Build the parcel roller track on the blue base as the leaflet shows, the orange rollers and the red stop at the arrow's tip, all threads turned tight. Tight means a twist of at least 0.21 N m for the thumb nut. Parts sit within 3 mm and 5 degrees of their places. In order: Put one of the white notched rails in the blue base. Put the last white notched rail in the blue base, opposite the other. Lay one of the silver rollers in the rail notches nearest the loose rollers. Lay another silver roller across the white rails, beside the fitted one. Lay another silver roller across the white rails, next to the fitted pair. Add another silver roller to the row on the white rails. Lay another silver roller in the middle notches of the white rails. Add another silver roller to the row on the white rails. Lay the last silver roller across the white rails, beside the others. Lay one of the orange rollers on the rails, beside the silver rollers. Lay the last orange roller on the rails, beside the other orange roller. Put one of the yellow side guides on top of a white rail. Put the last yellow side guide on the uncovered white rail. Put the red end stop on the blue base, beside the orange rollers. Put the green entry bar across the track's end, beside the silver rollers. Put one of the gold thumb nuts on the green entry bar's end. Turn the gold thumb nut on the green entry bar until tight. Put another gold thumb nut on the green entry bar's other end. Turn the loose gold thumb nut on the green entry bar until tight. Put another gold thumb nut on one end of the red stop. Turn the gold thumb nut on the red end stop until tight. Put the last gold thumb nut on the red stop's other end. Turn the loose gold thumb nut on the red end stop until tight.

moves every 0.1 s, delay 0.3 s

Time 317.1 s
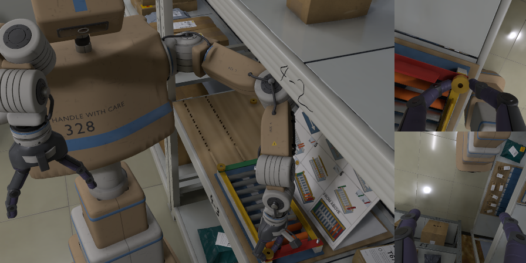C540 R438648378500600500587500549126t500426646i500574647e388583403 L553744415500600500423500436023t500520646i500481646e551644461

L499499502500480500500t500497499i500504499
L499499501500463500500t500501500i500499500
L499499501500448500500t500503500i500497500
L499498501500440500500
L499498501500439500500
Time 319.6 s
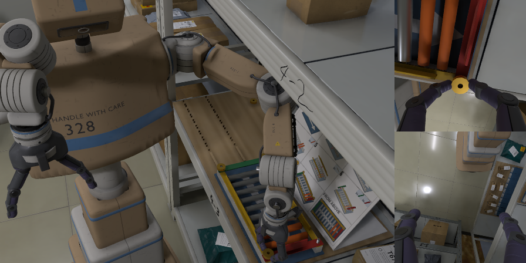C540 R438648378500600500587500549126t500426646i500574647e388583402 L553744415500600500534500406023t500520645i500481646e551645462

L499498501500561500500t500485494
L499498502500558500500t500485495i500521492e499500497
L498498502500536500500
L498498502500514500500t500485495i500520492
Lt500486495i500519493
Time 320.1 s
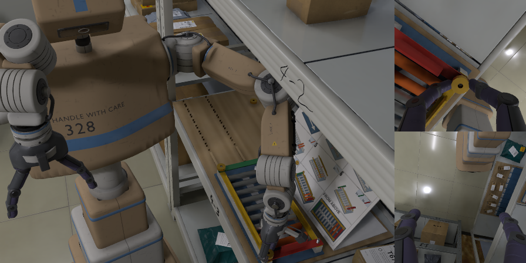C540 R438648378500600500587500549126t500426646i500574647e388583403 L553744415500600500432500427023t500520645i500481646e551643461

L499498502500500500500t500487495i500518493
Lt500488496i500517494
Li500516494
L499498502500498500500t500491497i500512496
L499498502500491500500t500497499i500504499
L499498502500480500500t500501500i500499500
L499498501500462500500t500502500i500497500
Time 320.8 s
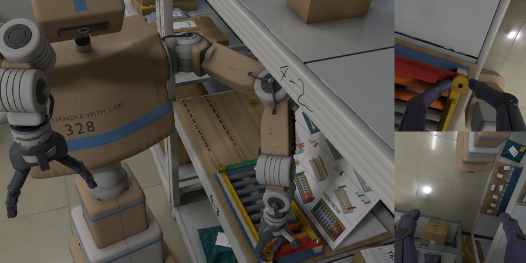C540 R438648378500600500587500549126t500426646i500574647e388583403 L553744415500600500423500436023t500520646i500480646e551643461

L499498501500446500500i500498500
L499499501500440500500
L499499501500438500500
L499498501500439500500
L499498502500438500500t500501500
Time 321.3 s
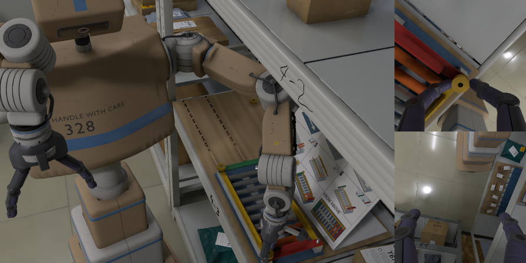C540 R438648378500600500587500549126t500426646i500574647e388583403 L553744415500600500475500403029t500523646i500478646e552647463

L499499501501438500500i500499500
L498499501501437500500e495505495
L498498501500440500500e498498497
L499498501500442499500
L499498501500463500500e498501498
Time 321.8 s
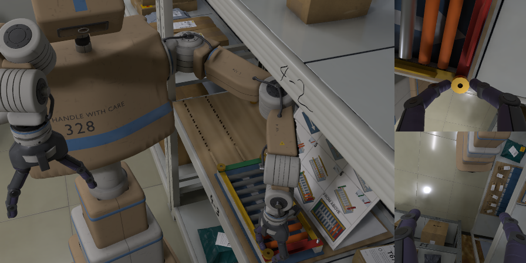C540 R438648378500600500587500549126t500426646i500574647e388583403 L553744415500600500569500427030t500524646i500478646e552652464

L498498501500486500500
L499498501
hold
L499498501500502500500t500496500i500504500
L499498501500509500500t500493498i500509498
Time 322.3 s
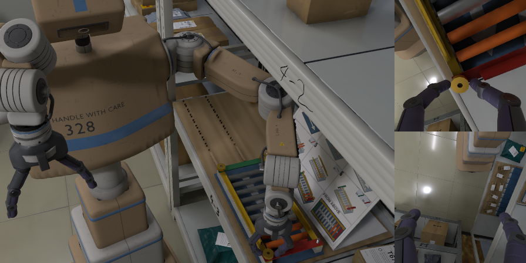C540 R438648378500600500587500549126t500426646i500574647e389584403 L553744415500600500600500496031t500524646i500477646e552652463

L499499501500519500500t500497500i500503500
L499499501500537500500t500494498i500510497
L499498501500553500500t500488496i500519493
L498498501500560500500t500484494i500524490
L499499501500561500500t500485494i500522491
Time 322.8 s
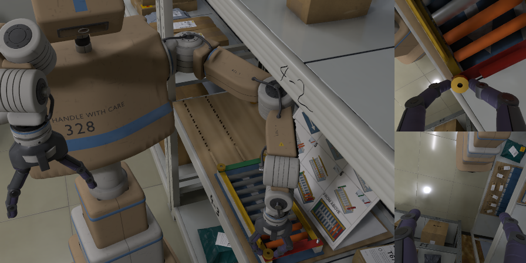C540 R438648378500600500587500549126t500426646i500574647e389584403 L553744415500600500597500476026t500521646i500479646e552650463

L499498501499562500500i500521492
L499498501499563500500t500486495i500519493e497488495
L499498501500562500500t500487495
L499498501500562499500t500487496i500518494e497497496
L499498502500561500500t500488496i500517494
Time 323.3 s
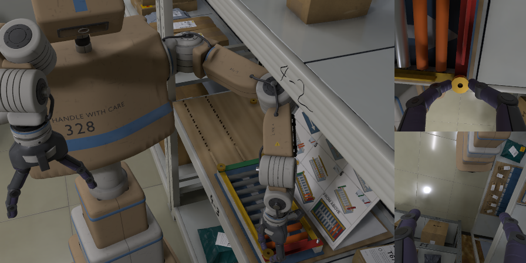C540 R438648378500600500587500549126t500426646i500574647e388583403 L553744415500600500524500403023t500520645i500481646e551645462

L499498502500557500500e499502499
L499499502500537500500t500489496i500516494
L499499502500514500500i500514495
Lt500490497
Li500513496
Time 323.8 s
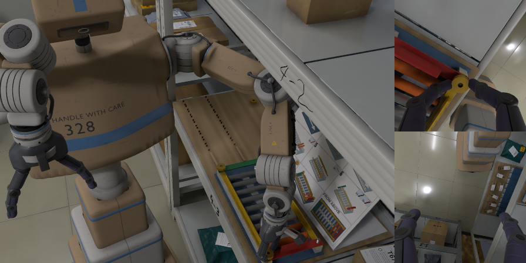C540 R438648378500600500587500549126t500426646i500574647e388583403 L553744415500600500432500427023t500520646i500481646e551643461

L499498502500498500500t500493498i500510497
L499498502500491500500t500497499i500503499
L499499501500480500500t500501500i500499500
L499499501500463500500t500503500i500497500
L499499501500447500500
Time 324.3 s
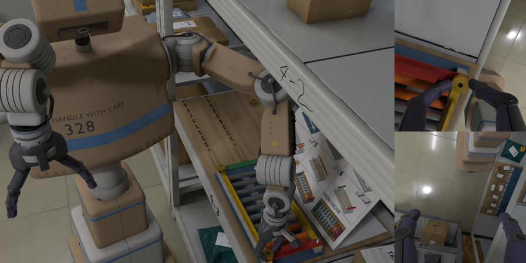C540 R438648378500600500587500549126t500426646i500574647e388583403 L553744415500600500424500434024t500521646i500480646e551644461

L499498501500440499500
L499499501500439499500
L498499501500439500500
L498498501500438500500i500499500
L499498501500439500500e498507499
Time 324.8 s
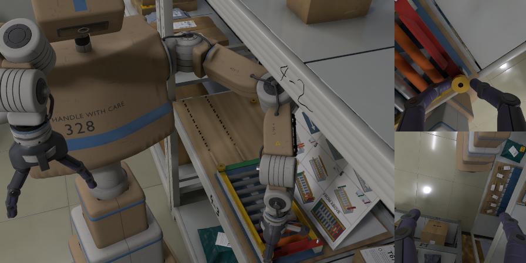C540 R438648378500600500587500549126t500426646i500574647e388583403 L553744415500600500496500400030t500524646i500478646e552649463

L499499501500439500500e497501498
L499498501500439500500
L498498501500443500500e497501496
L499499501500463500500t500501500
L499498501
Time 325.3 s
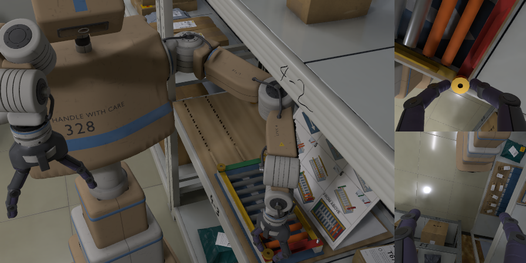C540 R438648378500600500587500549126t500426646i500574647e388583403 L553744415500600500588500453031t500524646i500477646e552652463

L499498501500498500500
hold
hold
L498498501500509500500t500495500i500504500
L498498501500520500500t500493498i500509498
L499499501500537500500t500496500i500504500
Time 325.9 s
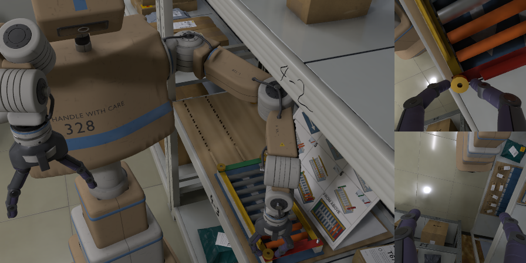C540 R438648378500600500587500549126t500426646i500574647e388583402 L553744415500600500600500496031t500525646i500477646e552652463

L499499501500552500500t500493498i500509497
L499498501500561500500t500487495i500518493
L498498501500562500500t500485494i500523491
L498498501499562500500t500486495i500521492
L499498501499562500500
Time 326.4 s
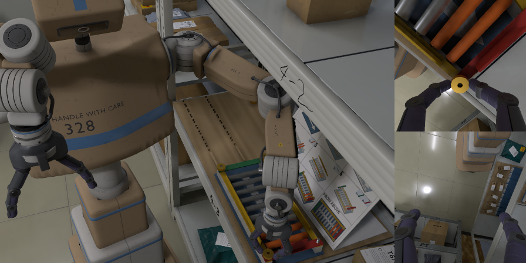C540 R438648378500600500587500549126t500426646i500574647e388583402 L553744415500600501580500439025t500521646i500479646e552649462

L499498502500562500500
L498498501500561499500t500487495i500519493
L498498501500562500500i500518493e497499498
L499498501500557500500t500488496i500518494e499504500
L499498501500537500500i500517494
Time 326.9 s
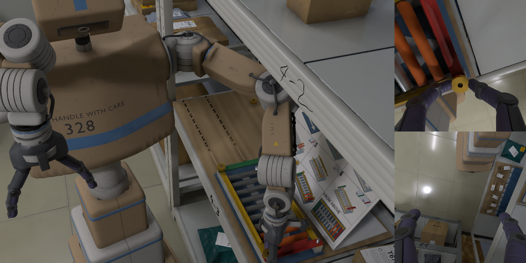C540 R438648378500600500587500549126t500426646i500574647e388583402 L553744415500600500479500402023t500520646i500481646e551643461

L499498501500515500500
hold
Lt500489496i500516494
L499498501499498500500t500492497i500512496
L499498501499491500500t500497499i500504499
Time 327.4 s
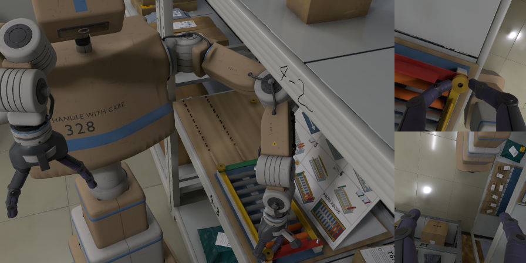C540 R438648378500600500587500549126t500426646i500574647e389584403 L553744415500600500423500436023t500520646i500480646e551644461

L498498501500481500500t500501500i500499500
L498498501500464500500t500503500i500497500
L499499501500448500500i500498500
L499499501500440500500
L499499502500439500500
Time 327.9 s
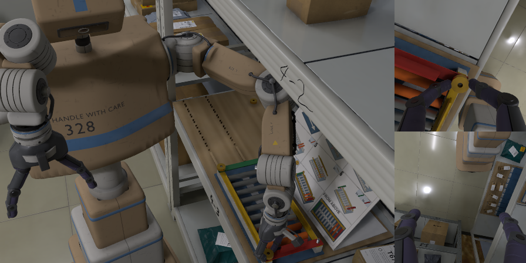C540 R438648378500600500587500549126t500426646i500574647e389584403 L552744415500600500438500422026t500521646i500479646e551645462

L499498501500439500500
L499498501500438500500
L498498501501439500500e496507498
L498499501501438500500i500499500e495502496
L498498500500439500500t500501500e496500495
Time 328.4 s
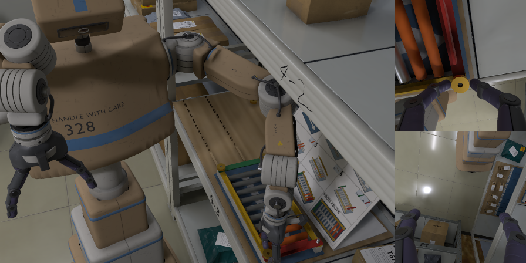C540 R438648378500600500587500549126t500426646i500574647e389584403 L552744415500600500540500408030t500523646i500477646e553651464

L499498501500442500500e498500498
L499498502500463500500
hold
hold
L499499501500500500500
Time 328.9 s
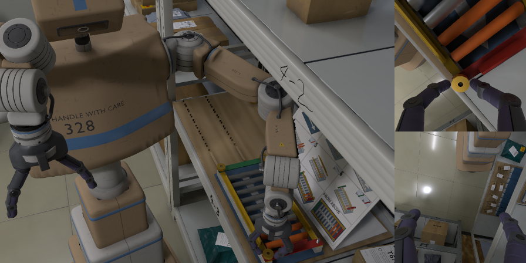C540 R438648378500600500587500549126t500426646i500574647e389584403 L552744415500600500599500490031t500524646i500476646e552652463

L499499501500501500500t500496500i500504500
L499498501500509500500
L499498501500519500500t500499500i500501500
L498498501500537500500t500494498i500511497e496490495
L498499501500552499500t500486495i500522492
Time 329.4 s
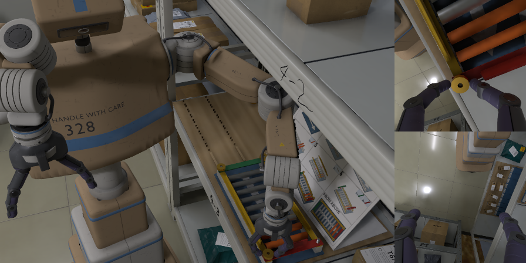C540 R438648378500600500587500549126t500426646i500574647e389584403 L553744415500600500600500491027t500522646i500478647e552652463

L498498500499560500500t500480492i500528487
L499499501500561500500t500483493i500524489
L499498501500562500500t500484494i500523491
L499498501500561500500t500485495i500521492
L499499501500561500500t500486495i500520492e496495496
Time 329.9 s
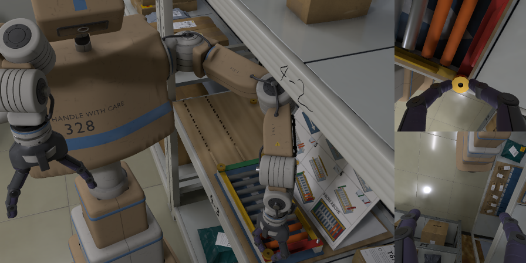C540 R438648378500600500587500549126t500426646i500574647e388583402 L552744415500600500554500416022t500520645i500481646e551646462

L499498501499562500500t500487496i500519493e499498498
Re503502500 L499499501499561500500t500488496i500518493e499502499
L499499501500557500500t500489496i500516494
L499499501500537500500t500490497i500515495
L499498501500514500500i500514495
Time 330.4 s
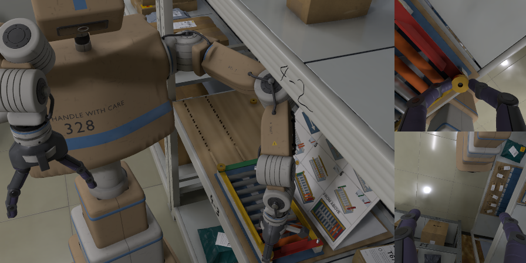C540 R438648378500600500587500549126t500426646i500574647e388583402 L553744415500600500449500414022t500520646i500481646e551644461

Lt500491497i500513495
Li500512496
L499499501500498500500t500494498i500509497
L499499501500491500500t500498499i500503499
L499499501500481499500t500501500i500499500
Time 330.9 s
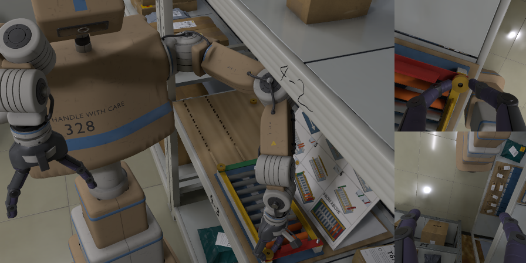C540 R438648378500600500587500549126t500426646i500574647e388583402 L553744415500600500423500436023t500520646i500481646e550642461

L499499501500464499500t500503500i500497500
L499499501500448500500i500498500
L499499501500439500500
L499498501500438500500
L498498501500438500500i500499500
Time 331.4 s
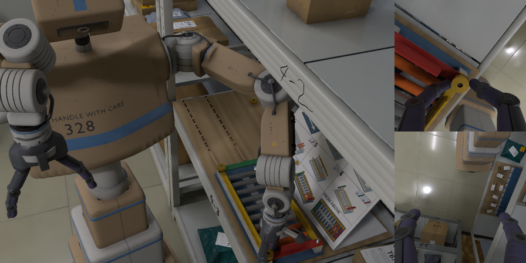C540 R438648378500600500587500549126t500426646i500574647e388583402 L552744415500600500463500407030t500523646i500477646e551645462

L498499501500438500500
L499499501500439500500
L499498501500439500500e498507499
L499498502500438500500t500501500e498501496
L499498501500443500500
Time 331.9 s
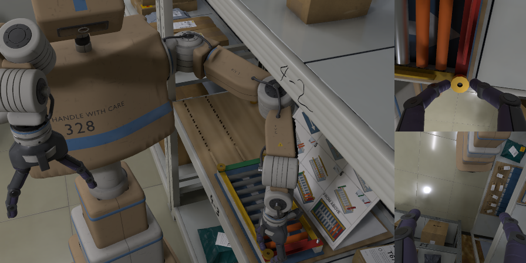C540 R438648378500600500587500549126t500426646i500574647e388583402 L552744415500600500568500426031t500524646i500477646e552652463

L498498501500463500500
L499499501500487500500
L499499501500498500500
hold
L498498501500502500500t500496500i500504500
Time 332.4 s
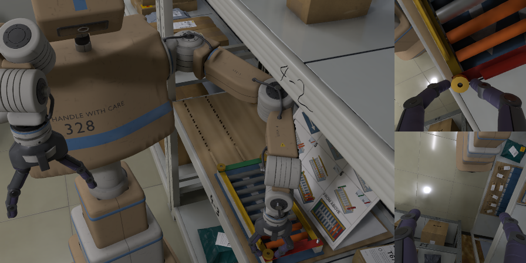C540 R438648378500600500587500549126t500426646i500574647e388583402 L553744415500600500600500495031t500525646i500477646e552653464

L498498501500509500500
L499498501500519500500t500500501i500501500
L499498501500537500500t500494498i500510497
L499498501500552499500t500486495i500520492
L499498501500560499500t500482493i500526489e497489495
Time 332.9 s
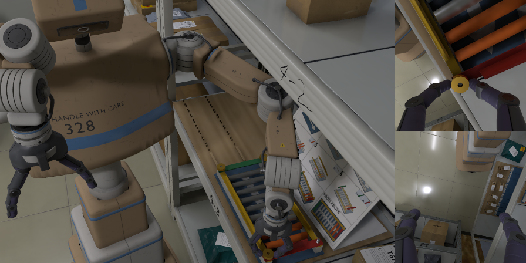C540 R438648378500600500587500549126t500426646i500574647e388583402 L552744415500600500598500482027t500522646i500479647e552652463

L499498501500562500500t500485494i500523490
L499497502500562500500t500486495i500522492
L499497501500562500500t500487495i500520492
L499498501500562500500t500488496i500519493
L499498501499562500500t500489496i500518494
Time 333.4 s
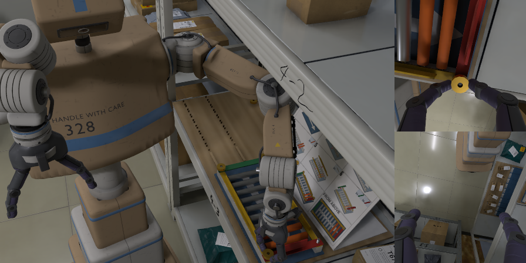C540 R438648378500600500587500549126t500426646i500574647e389584403 L552744415500600500535500406023t500520645i500481646e551647462

L499497501499561500500t500490496i500516494e499497499
L499497501500558500500t500490497
L499498501500538500500t500491497i500515495e498502498
Li500514495
Lt500491497i500513495
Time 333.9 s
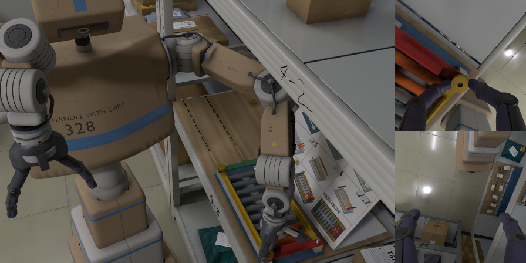C540 R438648378500600500587500549126t500426646i500574647e388583403 L552744415500600500432500427023t500520646i500481646e551643461

L499498501500500500500t500492497
Li500512496
hold
L499498501500499500500t500494498i500509497
L499498501500492500500t500498499i500503499
L499498501500481499500t500501500i500499500
L498498501500463499500t500503500i500497500
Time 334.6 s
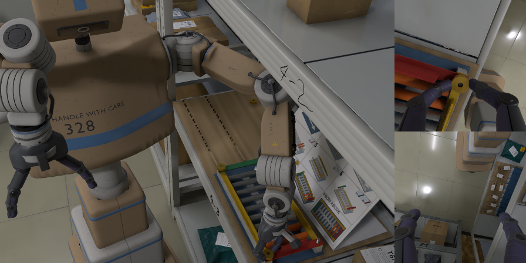C540 R438648378500600500587500549126t500426646i500574647e388583402 L552744415500600500423500436024t500521646i500481646e551644461

L498498501500448500500
L499498501500440500500t500501500
L499498501500438500500
L498499501500438500500
L499499501500437500500i500499500
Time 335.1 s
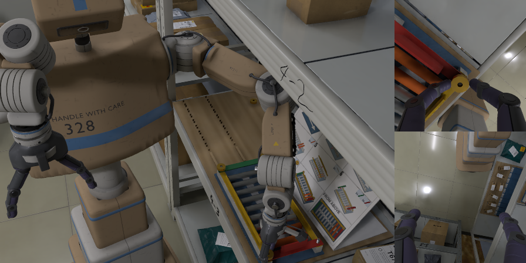C540 R438648378500600500587500549126t500426646i500574647e388583402 L552744415500600500474500403030t500524646i500477646e552648462

L499498502500439500500t500501500e499507499
L499498502500439500500e499503499
L499498501500439500500e498500498
L499498500500442500500
L498498500500463500500e497500496
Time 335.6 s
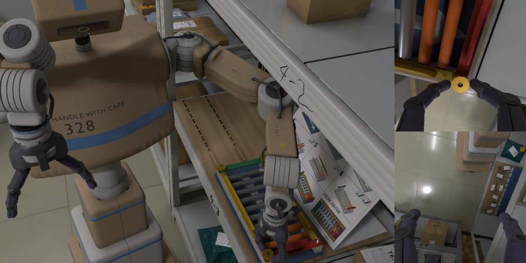C540 R438648378500600500587500549126t500426646i500574647e388583403 L552744415500600500575500434031t500524646i500477646e552652464

hold
hold
hold
L499498501500508500500t500495500i500504500
L499498501500519499500t500494499i500509498
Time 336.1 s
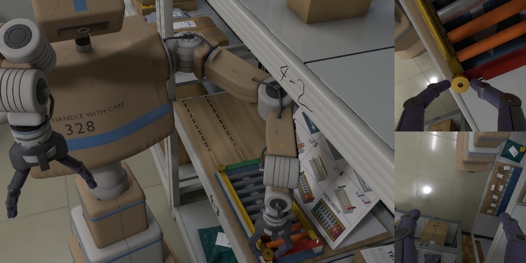C540 R438648378500600500587500549126t500426646i500574647e388583403 L552744415500600500600500495031t500524646i500477646e552652463

L499498501500537499500t500496500i500504500
L499499502500553500500t500494498i500509497
L499499501500560500500t500487495i500519493
L499499501500562500500t500484494i500523491
L499498501500562500500t500486495i500521492
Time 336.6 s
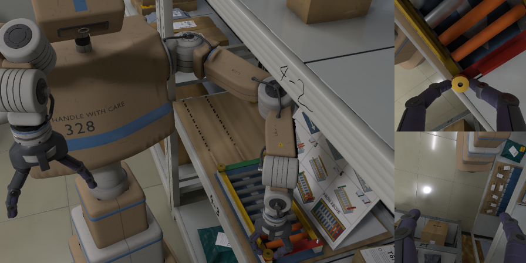C540 R438648378500600500587500549126t500426646i500574647e388583403 L552744415500600500591500458026t500521646i500479646e552650463

L499498501500561500500t500485495i500521492
L499498501500561500500t500486495i500520492
L499498501500562500500t500487495i500519493e497497497
Re503501499 L499498502499561500500i500518493
L499498502499557500500t500488496e500499499
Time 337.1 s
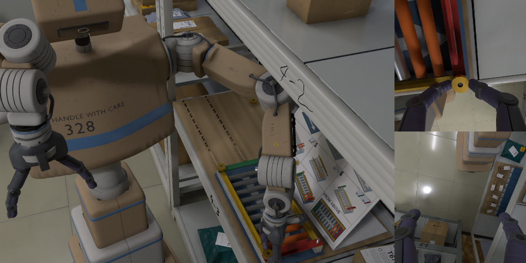C540 R438648378500600500587500549126t500426646i500574647e388583403 L552744415500600500502500400023t500520645i500481646e551644461

L499498501500538500500i500517494
hold
hold
Lt500488496
L499498501500499500500t500491497i500512496
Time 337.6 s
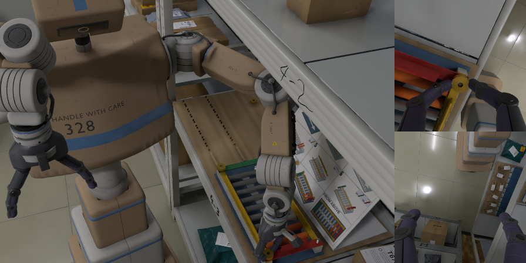C540 R438648378500600500587500549126t500426646i500574647e388583402 L553744415500600500424500436023t500520646i500481646e551643461

L499498501500492500500t500497499i500504499
L499498501500481499500t500501500i500499500
L499498502500463499500t500503500i500498500
L499499502500448500500t500502500
L499499501500440500500
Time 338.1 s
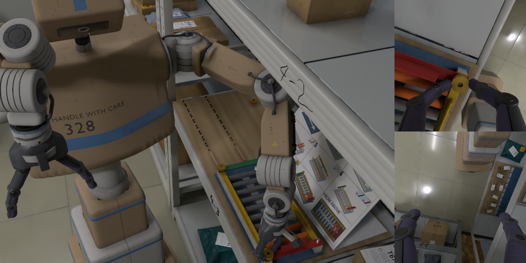C540 R438648378500600500587500549126t500426646i500574647e388583402 L553744415500600500433500426025t500521646i500480646e551644461

L499499501500440500500
L499498501500438500500
L499498501500439500500i500499500
L498499501500439500500e498508499
L498499501500438500500i500499500
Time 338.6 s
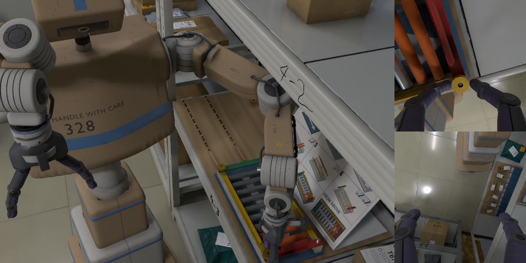C540 R438648378500600500587500549126t500426646i500574647e388583402 L553744415500600500530500405029t500523646i500478646e552650463

L499498501500439500500t500501500e498501497
L499498501500442500500e498497497
L499498501500464500500
L499498501500486500500
hold
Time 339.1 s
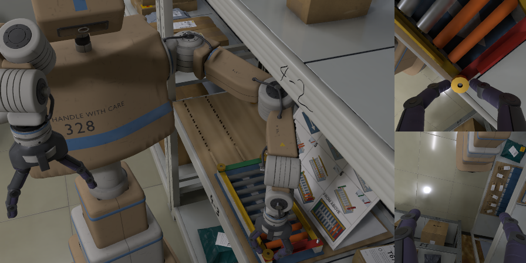C540 R438648378500600500587500549126t500426646i500574647e388583402 L553744415500600500596500473030t500524646i500477646e552652464

hold
L498499501500508500500t500495500i500504500
L498499501500519500500t500494498i500509497
L499498501500537499500t500497500i500503500
L499498501500552499500t500493498i500511497
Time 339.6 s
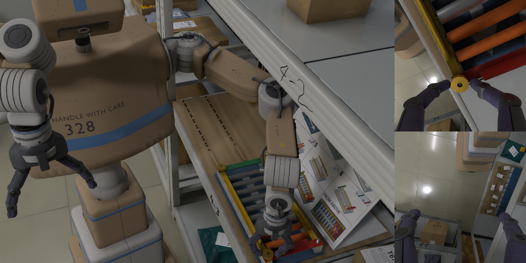C540 R438648378500600500587500549126t500426646i500574647e388583403 L553744415500600500600500491029t500523646i500477646e552652463

L499498501500560500500t500484494i500523491e496488494
L499498501500562500500t500479491i500531486
L499498501500562500500t500481492i500527488
L499498501500562500500t500482493i500525489
L499498501500562500500t500484494i500523491e496496497
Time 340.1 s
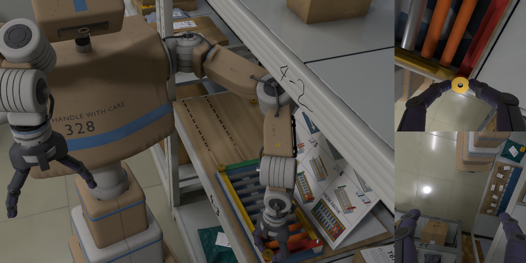C540 R438648378500600500587500549126t500426646i500574647e389583403 L553744415500600500555500416023t500520645i500481646e551647462

L499498501499562500500t500485495i500521492e499499499
L499498502499563500500t500486495i500520492e500500499
Re503501499 L499498502500557500500t500487495i500519492e499501499
L499498501500537499500t500487495i500518493
Lt500488496i500517494
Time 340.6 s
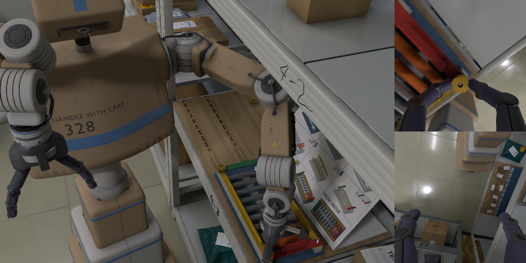C540 R438648378500600500587500549126t500426646i500574647e388583402 L553744415500600500448500414023t500520646i500481646e551644461

L499498501500502500500
Li500516494
Lt500489496
L499498502500499500500t500492497i500512496
L499498502500492500500t500497499i500504499
L499498501500481500500t500501500i500499500
